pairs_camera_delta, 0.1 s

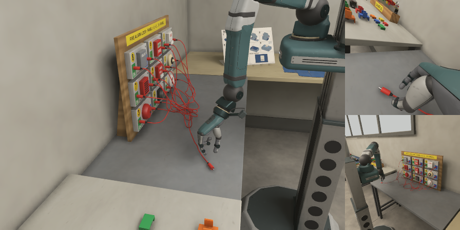R 144 135 1020, 11 96 27, -97 16 -19, 13, tips 15 27 124, 15 67 125, 7 43 74. Base. Camera 1442, -4 -89 -45

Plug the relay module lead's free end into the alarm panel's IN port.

position x=-1 y=+6 z=-1 rotation rx=-0.1 ry=-0.2 rz=-0.1 grip=+1 thumb thumb_x=+0 thumb_y=+0 thumb_z=+0 index index_x=+0 index_y=+0 index_z=+0 middle middle_x=+0 middle_y=+0 middle_z=-1 | base forward=+0 left=+0 turn_left=+0.0
